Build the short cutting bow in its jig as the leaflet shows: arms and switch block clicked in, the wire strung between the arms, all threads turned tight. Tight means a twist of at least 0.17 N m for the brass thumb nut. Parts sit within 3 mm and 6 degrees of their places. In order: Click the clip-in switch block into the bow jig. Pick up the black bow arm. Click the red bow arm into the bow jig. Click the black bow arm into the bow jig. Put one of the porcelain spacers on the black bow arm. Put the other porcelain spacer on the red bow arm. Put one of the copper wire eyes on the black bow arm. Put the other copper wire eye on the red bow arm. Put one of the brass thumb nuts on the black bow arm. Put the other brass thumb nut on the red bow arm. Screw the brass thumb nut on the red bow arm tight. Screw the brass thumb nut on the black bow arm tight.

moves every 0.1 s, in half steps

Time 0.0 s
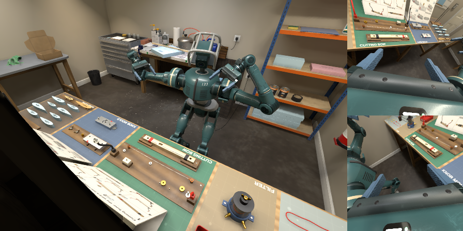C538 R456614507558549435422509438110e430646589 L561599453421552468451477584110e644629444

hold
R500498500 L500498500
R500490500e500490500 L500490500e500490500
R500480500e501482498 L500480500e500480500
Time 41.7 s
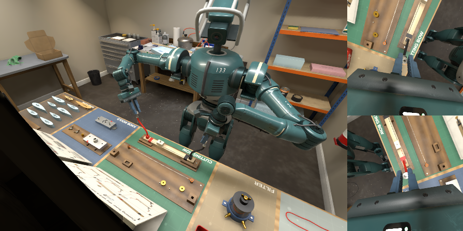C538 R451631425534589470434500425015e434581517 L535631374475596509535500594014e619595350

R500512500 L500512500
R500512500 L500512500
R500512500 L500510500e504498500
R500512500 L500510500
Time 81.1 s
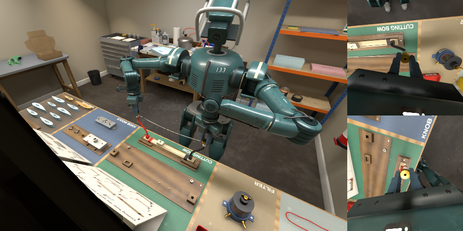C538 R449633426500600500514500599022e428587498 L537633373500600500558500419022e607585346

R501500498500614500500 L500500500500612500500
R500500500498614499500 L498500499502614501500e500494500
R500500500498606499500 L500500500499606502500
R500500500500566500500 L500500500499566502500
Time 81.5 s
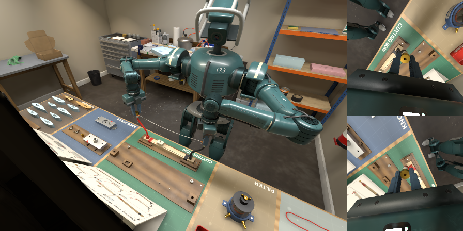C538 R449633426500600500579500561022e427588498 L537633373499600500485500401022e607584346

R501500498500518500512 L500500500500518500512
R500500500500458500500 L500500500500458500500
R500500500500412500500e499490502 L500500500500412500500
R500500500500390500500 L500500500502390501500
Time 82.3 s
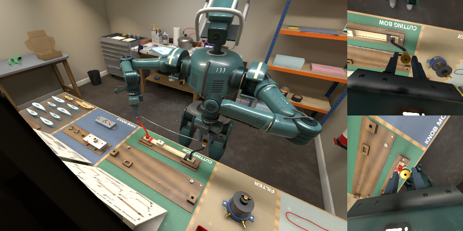C538 R449633426500600500470500595034e427587498 L536633373499600500588501452034e607585346

R500500500500386500500 L500500500500386500500e503496499
R500500500500388500500 L500500500502388501500
R500500500500388500500 L500500500502388501500
R499500502500386500500 L500500500503386499500
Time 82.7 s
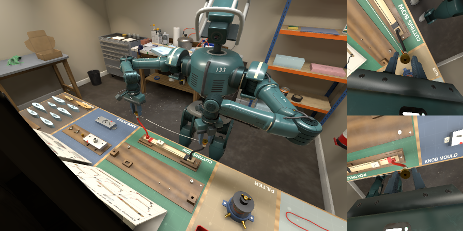C538 R449632426500600500409500542034e427587498 L537633373499600500595501533034e607585346

R500500500500386500500 L500500500501386498500
R500500500499388502500 L500500500500388500500
R500500500499388502500 L500500500500388500500e500496500
R500500500502386501500 L500500500500386500500
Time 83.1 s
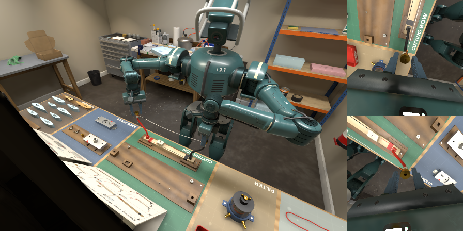C538 R449633426500600500408500461034e428588498 L537633373499600500539500592034e607586346

R500500500502386501500 L500500500500386500500
R500500500500388500500e499492502 L500500500500388500500
R500500500500388500500 L500500500500388500500
R500500500500388500500 L500498500500388500500
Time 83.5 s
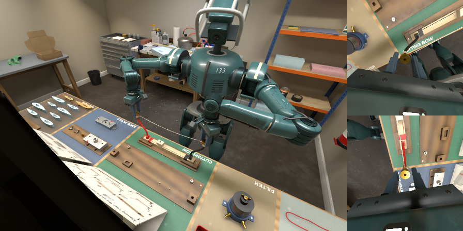C538 R449632426500600500467500406034e427587498 L537633373499600500459500591034e607586346

R500500500500386500500 L500500500502386501500
R500500500500386500500 L500500500502386501500e502498501
R500500500500388500500 L500500500501388498500
R500500500500388500500 L500500500501388498500
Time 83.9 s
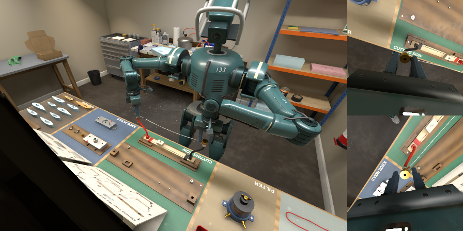C538 R449633426500600500547500412034e427587498 L537633373499600500405499530034e607586347

R500502500500388500500 L500502500500388500500
R500500500499386502500 L500500500500386500500
R500500500499394502500 L500500500500394500500
R500500500502434501500 L500500500500434500500e503496499
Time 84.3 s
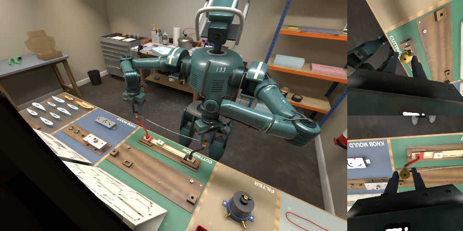C538 R449633426500600500595500470034e428587498 L537633373499600500411499455034e607587347

R500500500502476501500 L500500500500476500500
R500500500500496500500
R500500500500500500466 L500500500500500500466
hold
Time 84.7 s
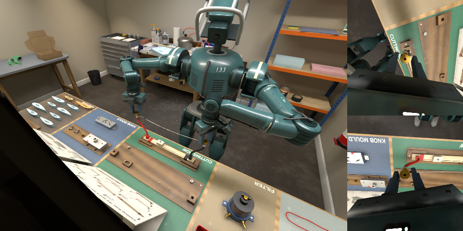C538 R449633426500600500597500475027e427587498 L537633373499600500413499451034e607586347

hold
hold
hold
hold
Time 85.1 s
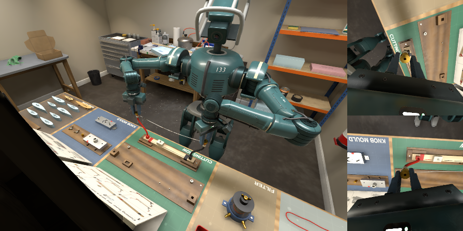C538 R449633426500600500597500475022e427587498 L537633373499600500413499451024e607586347

hold
hold
hold
hold
R500500500498546499500 L500500500500546500500
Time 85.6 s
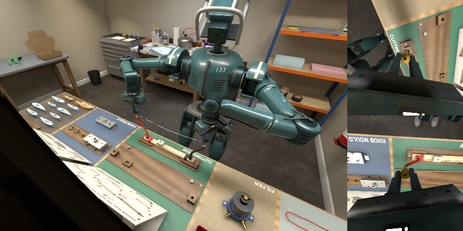C538 R449633426500600500596500471022e427587498 L537633373499600500411499454022e607586347

R500500500498592499500 L500500500500592500500
R500500500498612499500 L500500500500610500500
R500500500500612500500 L500500500500612500500
R500500500498612499500 L498500499500614500500
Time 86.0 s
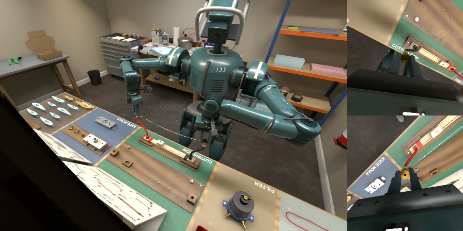C538 R449633426500600500545501411022e427588498 L537633373499600500406499533022e607587347

R500500500498612499500e500492500 L498500499500614500500
R500500500498614499500 L500500500499614502500e500492500
R501500498498614499500 L498500499499614502500
R501500498498612499500 L497500501497612501500
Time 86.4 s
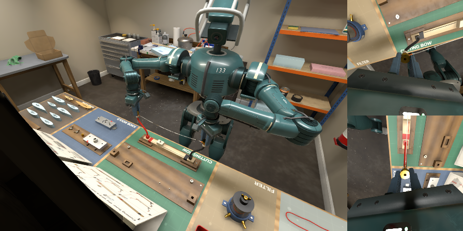C538 R449633426499600501464500407022e427587498 L537633373500600501461499592022e607586346

R501500498498612499500 L497500501499612502500
R500500500498614499500 L497500501499614502500
R501500498498614499500 L497500501499614502500
R501500498498614499500 L497500501499614502500
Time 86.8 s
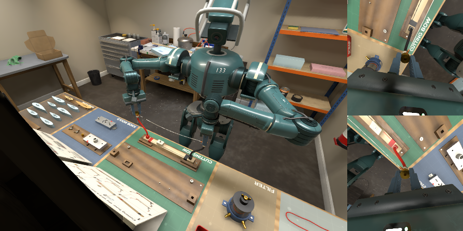C538 R449633426500600501407500464022e427587498 L537633373500600500542500591022e607586346

R501500498498612499500 L497500501499614502500e500494500
R501500498498612499500 L497500501499614502500
R500500500498614499500 L497500501499612502500
R500500500498614499500 L497500501499612502500
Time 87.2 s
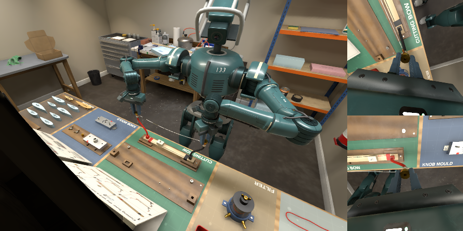C538 R449633426500600500411500545022e427588498 L537633373500600500595500530022e607585346

R501500498498614499500 L497500501501614503500
R501500498500612500500 L497500501501614503500
R501500498500612500500 L497500501499612502500e503494499
R500500500498614499500e500494504 L499500502499614502500
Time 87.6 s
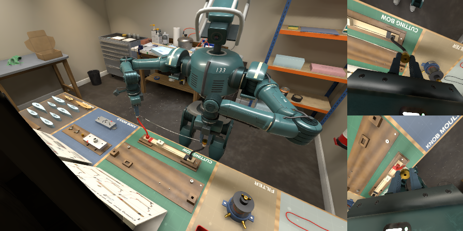C538 R449633426500600500473500596022e427588498 L537633373500600500587500450022e607585346

R500500500498612499500 L499500502499614502500
R500500500500612500500 L499500502500614500500
R499500497500614500500 L498500499500612500500
R498500499500614500500 L500500500502612501500
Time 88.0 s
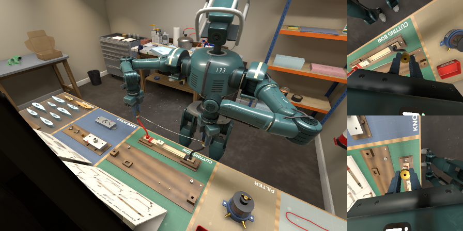C538 R449633426500600500544500590022e427588498 L536633373500600500531500405022e607585346

R500500500500606500500 L500500500502606501500
R500500500500566500500 L500500500499568502500
R500500500500518500512 L500500500499518502512
R500500500499462502500 L500500500500460500500
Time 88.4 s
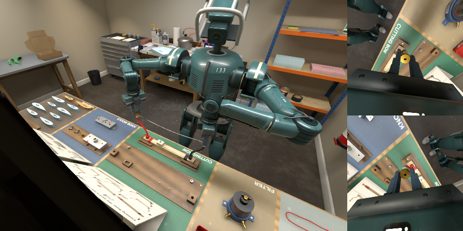C538 R449633426500600500579500562029e427588498 L536633373499600500486500401027e607585346

R500500500499418502500 L500500500502416501500e502498501
R500500500500396500500 L500500500502394501500
R500500500500394500500 L500500500500392500500
R500500500500394500500 L500502500500392500500
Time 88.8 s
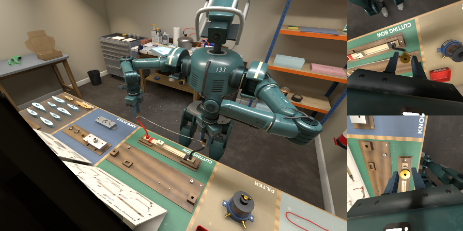C538 R449633426500600500516500599034e428588498 L536633373499600500558500418034e607585346

R500500500500394500500 L500500500500392500500
R500500500500394500500 L500500500500392500500e503496499
R500500500499394502500 L500500500500392500500
R500500500499394502500 L500500500502392501500
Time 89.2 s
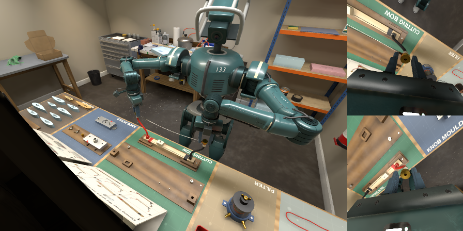C538 R449633426500600500442500582034e428588498 L536633373499600500599501484034e607585346

R500500500502394501500 L500500500503392499500
R500500500502394501500e497494501 L500500500501392498500
R500500500500394500500 L500500500500392500500e503496499
R500498500500394500500 L500498500500392500500
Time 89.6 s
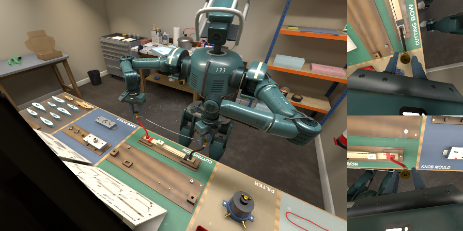C538 R449633426500600500401500517034e427587498 L536633373499600500580501560034e607586346

R500500500500394500500 L500498500500392500500
R500502500500394500500 L500502500500392500500
R499500502500394500500 L500500500500392500500
R499500502500394500500 L500500500500392500500
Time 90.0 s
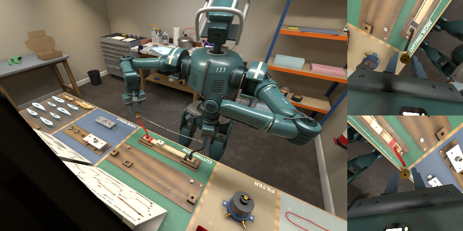C538 R449633426500600500418500443034e427587498 L537633373499600500513500599034e607586346

R500500500500394500500 L499500502500392500500
R501500498500394500500 L500500500500392500500
R500500500500394500500 L500500500502392501500e504498500
R500500500500394500500 L500500500502392501500
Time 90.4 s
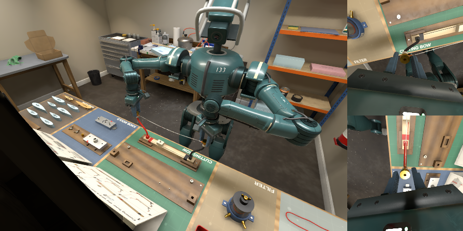C538 R449633426500600500483500402034e427587498 L536633373499600500438499579034e607586347

R500500500499394502500 L500500500500392500500
R500500500499394502500 L500500500501392498500
R500500500500394500500 L500500500501392498500
R500500500502396501500 L500500500500392500500
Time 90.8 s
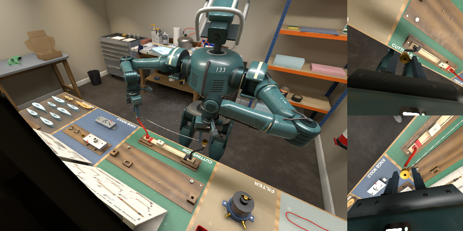C538 R449633426500600500557500418034e428588498 L536633373499600500401499511034e607587347

R500500500502402501500e498494499 L500500500500400500500e503496499
R500500500500436500500 L500500500500436500500
hold
hold
